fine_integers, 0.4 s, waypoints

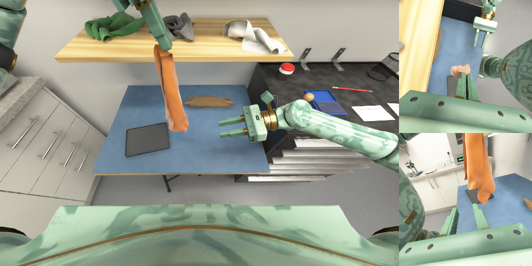R 372 -78 1015, -2 95 -31, 100 2 -1, 34. L 432 71 1246, 0 -31 -95, -100 0 0, 2. Base. Head 0 58. Camera 128 0 1380, 53 0 -85, 0 -100 0
37237,-7786,101453,-14253,-14414,-10302,3376,43233,7055,124608,20505,-20496,3248,192,0,0,0,-10,10126

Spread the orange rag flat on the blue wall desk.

37228,-7790,101477,-14253,-14417,-10302,3376,43234,7044,124590,20491,-20501,3248,0,-8,1,0,-10,10118
